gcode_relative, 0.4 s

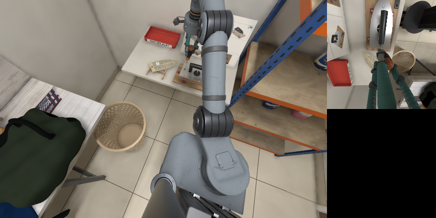R 630 279 221, 0 -1 -100, -66 -75 1, 38. Base. Camera -5 190 810, 37 15 -92, 36 -93 0

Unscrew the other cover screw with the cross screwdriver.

G91 G1 X0.0 Y1.7 Z0.1 A0.5 B-0.3 C51.2 S24.1
